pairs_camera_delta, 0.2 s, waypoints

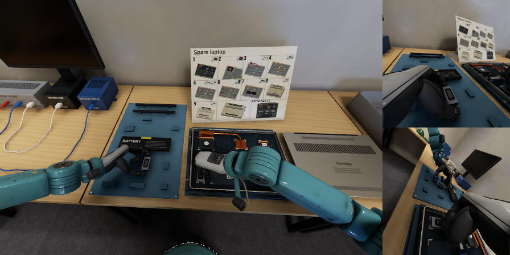R 34 149 521, -14 55 82, -83 -52 20, 0, tips 21 44 81, 18 45 124, 6 43 75. L -165 127 555, 77 44 47, -5 77 -64, 41, tips 15 -8 125, 15 -85 125, 6 -44 75. Base. Camera 529, 0 -64 -77

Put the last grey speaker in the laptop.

R: position x=+4 y=+14 z=+14 rotation rx=-1.1 ry=+1.2 rz=-0.8 thumb thumb_x=+0 thumb_y=+0 thumb_z=+0 index index_x=-1 index_y=+3 index_z=+1 middle middle_x=+0 middle_y=+0 middle_z=+0 | L: position x=+0 y=+0 z=+1 rotation rx=-0.1 ry=+0.0 rz=+0.0 grip=-1 thumb thumb_x=+0 thumb_y=-2 thumb_z=+0 index index_x=+0 index_y=+3 index_z=+0 middle middle_x=+0 middle_y=+0 middle_z=+1 | base forward=+0 left=+0 turn_left=+0.0
